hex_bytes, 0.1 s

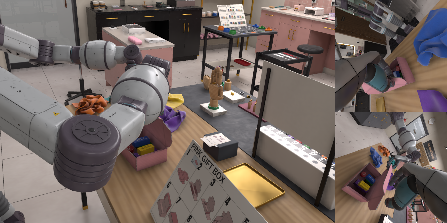R -31 515 1085, 34 90 27, -51 -7 86, 46, tips 21 25 153, 30 91 155, 6 91 155. L -132 630 1330, 50 81 -30, 65 -12 75, 0, tips 20 -49 152, 28 -65 153, 7 -69 154. Base. Camera 794, 1 44 90, 100 -3 0

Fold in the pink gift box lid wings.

7EE78684577D7AC6AB9D7800800800800800800800800800800800800800800800FFF800800800800800800800800800800800800
